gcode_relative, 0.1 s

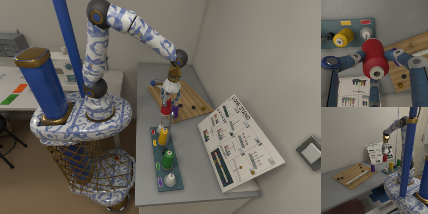R 419 -44 1086, -6 9 -99, 50 87 5, 38, tips 0 -25 147, 24 14 146, -24 13 146. Base. Camera 274 -671 1603, 13 74 -66, 99 -10 9

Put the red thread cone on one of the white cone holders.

G91 G1 X-2.7 Y-2.9 Z-5.4 A0.0 B0.0 C0.0 S22.7
